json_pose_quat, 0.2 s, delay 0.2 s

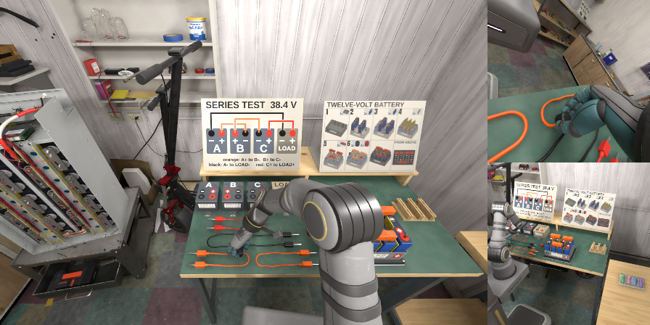R 333 219 21, 0 -1 -100, -59 80 -1, 15, tips 14 25 105, 18 52 105, 3 52 106. Base. Camera 24 169 689, 75 9 -65, 12 -99 0
{"arm": {"position": [0.333, 0.219, 0.021], "rotation": [0.000, 0.313, -0.950, 0.003], "gripper": 0.015, "thumb": [0.014, 0.025, 0.105], "index": [0.018, 0.052, 0.105], "middle": [0.003, 0.052, 0.106]}, "base": [0.000, 0.000, 0.000]}

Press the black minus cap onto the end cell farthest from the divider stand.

{"arm": {"position": [0.333, 0.219, 0.054], "gripper": 0.000, "thumb": [0.014, 0.032, 0.103], "index": [0.018, 0.048, 0.103], "middle": [0.004, 0.048, 0.104]}}
